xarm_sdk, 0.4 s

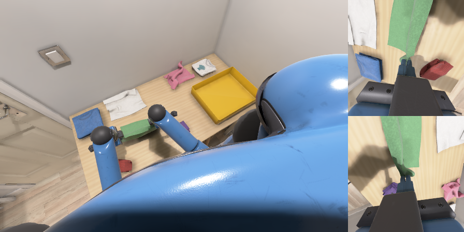R 411 -76 145, 27 0 -96, 96 -1 27, 3. L 413 152 145, 27 0 -96, -96 0 -27, 4. Base. Camera 86 -27 851, 40 -19 -89, -43 -90 0
right.set_servo_cartesian([411.2, -75.6, 144.9, 164.3, 0.1, 89.5])
right.set_gripper_position(23)
left.set_servo_cartesian([412.7, 152.3, 144.9, -164.2, 0.0, -90.3])
left.set_gripper_position(34)
base.move(0.0, 0.0, 0.0)

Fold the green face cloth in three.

right.set_servo_cartesian([372.0, -75.0, 102.2, 171.2, 0.0, 89.5])
right.set_gripper_position(41)
left.set_servo_cartesian([373.2, 151.6, 102.8, -171.5, -0.1, -90.3])
left.set_gripper_position(44)
base.move(-0.1, 0.2, 0.0)
